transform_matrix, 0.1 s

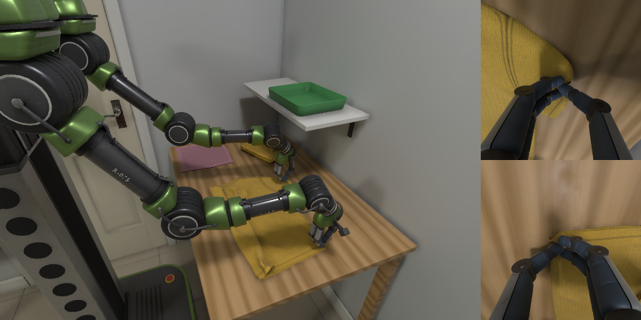R 683 -302 799, -2 0 -100, -99 -12 2, 0, tips 0 -5 145, 12 5 146, -12 5 146. L 728 45 804, -1 0 -100, 99 12 -1, 0, tips 0 5 144, 12 -4 146, -12 -4 146. Base. Camera 269 -746 1457, 27 81 -52, 94 -33 -3
right matrix: 0.120 -0.993 -0.019 0.683 -0.993 -0.121 0.003 -0.302 -0.005 0.019 -1.000 0.799; gripper: 0.000; thumb: 0.000 -0.005 0.145; index: 0.012 0.005 0.146; middle: -0.012 0.005 0.146
left matrix: -0.120 0.993 -0.011 0.728 0.993 0.120 0.000 0.045 0.002 -0.011 -1.000 0.804; gripper: 0.000; thumb: 0.000 0.005 0.144; index: 0.012 -0.004 0.146; middle: -0.012 -0.004 0.146
base: 0.000 0.000 0.000

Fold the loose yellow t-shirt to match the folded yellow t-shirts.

right matrix: 0.121 -0.993 0.011 0.679 -0.993 -0.121 0.011 -0.303 -0.009 -0.012 -1.000 0.807; thumb: 0.000 0.032 0.115; index: 0.012 -0.026 0.126; middle: -0.012 -0.027 0.126
left matrix: -0.120 0.992 0.025 0.716 0.993 0.120 0.002 0.043 -0.001 0.025 -1.000 0.826; thumb: 0.000 -0.031 0.116; index: 0.012 0.026 0.126; middle: -0.012 0.026 0.126
